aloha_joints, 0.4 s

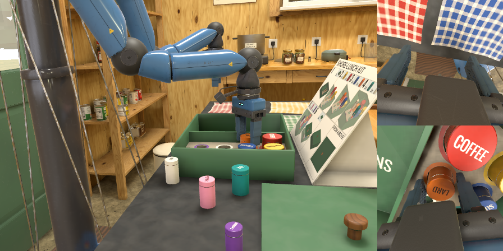R joints -19 21 70 0 -91 -21, 536 -58 63, -1 0 -100, 64 -77 0, 53. L joints 39 9 104 0 -113 -39, 387 468 156, 0 0 -100, 0 -100 0, 94. Torso joints 778. Base. Camera 550 -953 357, -20 94 -27, 98 19 -5
[0.688, 0.151, 1.823, -0.001, -1.974, -0.688, 1.00, -0.332, 0.368, 1.222, 0.001, -1.594, -0.361, 0.56, 0.778, 0.000, 0.000, 0.000]

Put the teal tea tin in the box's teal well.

[0.687, 0.151, 1.823, -0.001, -1.974, -0.688, 1.00, -0.319, 0.356, 1.400, 0.001, -1.760, -0.374, 0.56, 0.778, 0.000, 0.000, 0.000]
